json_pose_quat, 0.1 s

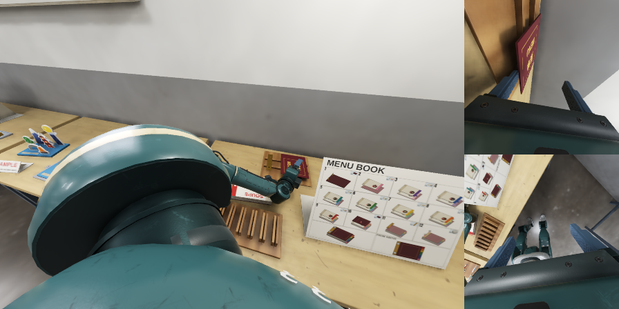R 375 -182 457, 0 0 -100, 0 -100 0, 110. L 602 355 72, 92 35 -17, 15 7 99, 88. Base. Head 59 40. Camera 73 73 601, 40 65 -64, 86 -52 0
{"right": {"position": [0.375, -0.182, 0.457], "rotation": [0.000, -1.000, 0.000, 0.000], "gripper": 0.110}, "left": {"position": [0.602, 0.355, 0.072], "rotation": [0.370, 0.430, 0.631, 0.529], "gripper": 0.088}, "base": [0.000, 0.000, 0.000], "head": [1.026, 0.700]}

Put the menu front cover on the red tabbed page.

{"left": {"position": [0.602, 0.356, 0.070], "rotation": [0.370, 0.429, 0.639, 0.520], "gripper": 0.071}, "head": [1.024, 0.700]}
